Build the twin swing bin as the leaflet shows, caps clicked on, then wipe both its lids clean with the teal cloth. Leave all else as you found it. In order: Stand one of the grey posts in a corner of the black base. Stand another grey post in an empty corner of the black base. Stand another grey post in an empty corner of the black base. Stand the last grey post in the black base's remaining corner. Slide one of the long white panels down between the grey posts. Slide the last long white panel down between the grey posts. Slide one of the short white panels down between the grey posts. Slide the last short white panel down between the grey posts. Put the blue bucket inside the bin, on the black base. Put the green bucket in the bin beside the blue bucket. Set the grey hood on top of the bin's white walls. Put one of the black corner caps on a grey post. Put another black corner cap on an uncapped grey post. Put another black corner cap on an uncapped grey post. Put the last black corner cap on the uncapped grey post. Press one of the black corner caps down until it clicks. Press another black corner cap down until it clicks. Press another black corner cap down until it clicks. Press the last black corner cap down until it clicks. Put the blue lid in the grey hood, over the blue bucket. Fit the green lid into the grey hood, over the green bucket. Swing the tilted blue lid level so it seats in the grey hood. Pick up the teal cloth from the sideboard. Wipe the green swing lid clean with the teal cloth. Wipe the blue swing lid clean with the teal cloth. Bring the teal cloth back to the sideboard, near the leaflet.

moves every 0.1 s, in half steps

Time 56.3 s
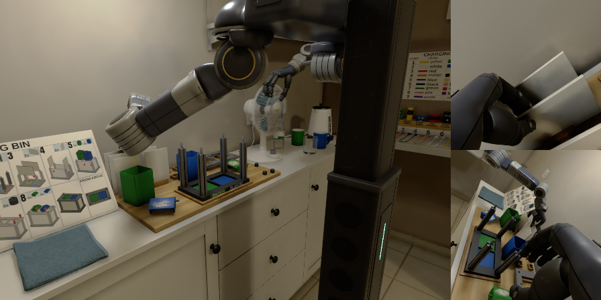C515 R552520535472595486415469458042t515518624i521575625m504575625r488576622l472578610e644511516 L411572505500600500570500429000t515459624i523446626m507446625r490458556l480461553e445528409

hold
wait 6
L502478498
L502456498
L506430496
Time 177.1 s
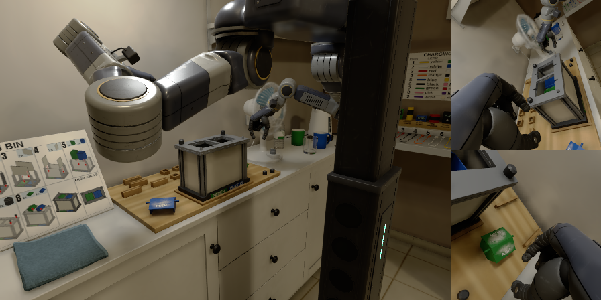C515 R537563537502599512411497545017t515525624i516570626m507544574r490540566l478539560e629542509 L451520434514595528456531416017t515476624i516430625m507457574r490460566l479461559e468510342

R561544482488506503500e566476430
R548552493490506501500e577416485
R542566499490506501500e576378523
R540580503488506503500e552392527
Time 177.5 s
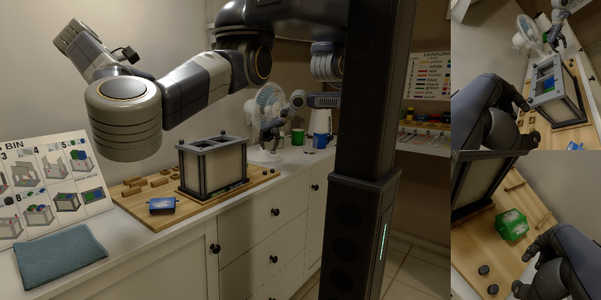C515 R547576535501600504413499548017t515525624i516570626m507544574r490540566l478539560e645527503 L451520434514595528456531416017t515476624i516430625m507457574r490460566l479461559e468510342

R532576504490506505500e523436517
R518556503494504502500e507468516
R508532499e503486512
hold
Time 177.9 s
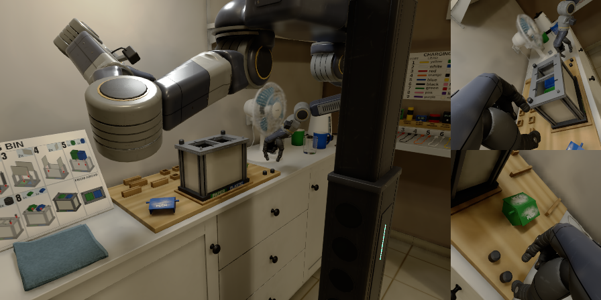C515 R551587536500600500414500550017t515525624i516570626m507544574r490540566l478539560e648518506 L451520434514595528456531416017t515476624i516430625m507457574r490460566l479461559e468510342

R502500500
R502498500
hold
R502508500e498496506
R502520500e497494512
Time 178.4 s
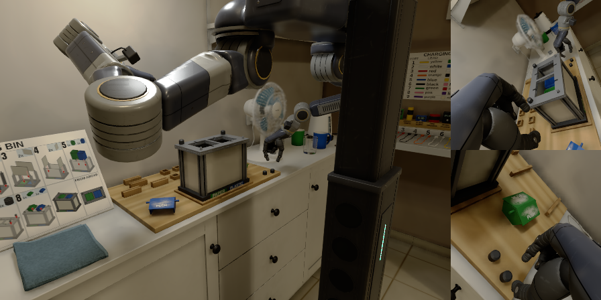C515 R551588536500600500414500550017t515525624i516570626m507544574r490540566l478539560e648517507 L451520434514595528456531416017t515476624i516430625m507457574r490460566l479461559e468510342

R502534498e493498516
R500546498e489508515
R500544500e491512509
R502534498
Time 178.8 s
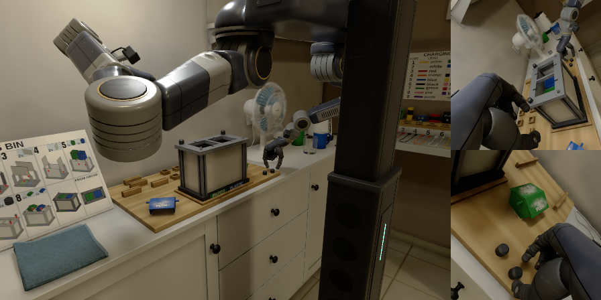C515 R551597536500600500414500550017t515525624i516570626m507544574r490540566l478539560e646518510 L451520434514595528456531416017t515476624i516430625m507457574r490460566l479461559e468510342

R502522498
hold
hold
hold
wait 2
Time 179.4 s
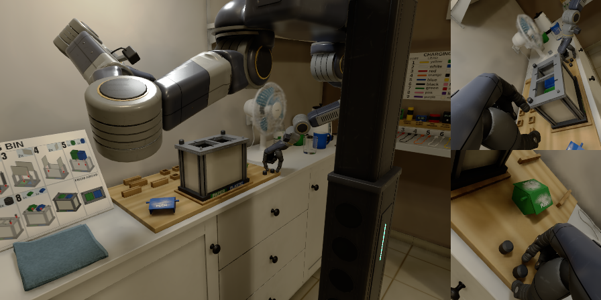C515 R551600536500600500414500550017t515525624i516570626m507544574r490540566l478539560e645520509 L451520434514595528456531416017t515476624i516430625m507457574r490460566l479461559e468510342

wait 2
R500498500t501504500i500493499
hold
Rt500504500
Rt500503500i500496500
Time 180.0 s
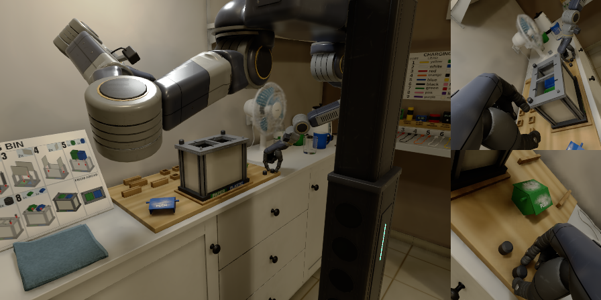C515 R550599536500600500414500550010t515528624i516563625m507544574r490540566l478539560e645520510 L451520434514595528456531416017t515476624i516430625m507457574r490460566l479461559e468510342

Rt500503500i500497500
Rt500503500i500496500
Rt500504500i500498500
Rt500503499i500496499
Rt501509498i502490497m500500497r500500497l501500498
